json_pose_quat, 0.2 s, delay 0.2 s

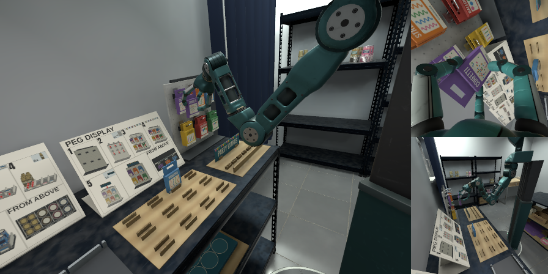R 561 213 293, 54 31 -78, -77 55 -31, 63, tips 0 -45 152, 24 14 149, -41 24 152. Base. Camera -236 462 462, 88 -31 -37, -37 -92 -11
{"arm": {"position": [0.561, 0.213, 0.293], "rotation": [0.329, -0.473, 0.818, 0.001], "gripper": 0.063, "thumb": [0.000, -0.045, 0.152], "index": [0.024, 0.014, 0.149], "middle": [-0.041, 0.024, 0.152]}, "base": [0.000, 0.000, 0.000]}

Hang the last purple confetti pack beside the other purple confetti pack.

{"arm": {"position": [0.607, 0.208, 0.303], "rotation": [0.330, -0.472, 0.818, 0.000], "gripper": 0.048, "thumb": [0.000, -0.032, 0.149], "index": [0.024, 0.013, 0.149], "middle": [-0.023, 0.016, 0.149]}}
